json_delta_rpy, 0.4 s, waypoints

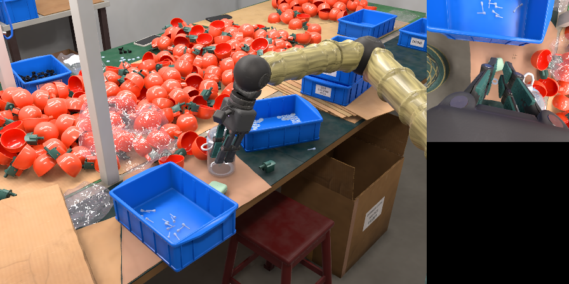R 582 -427 136, 30 3 -95, 49 -86 13, 15. Camera 600 573 783, 0 -85 -52, -100 1 -2

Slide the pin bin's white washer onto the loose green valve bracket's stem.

{"arm": {"position": {"x": -83.8, "y": -72.0, "z": -40.7}, "rotation": {"roll": -10.0, "pitch": 4.3, "yaw": -11.7}, "grip": 0.12}}
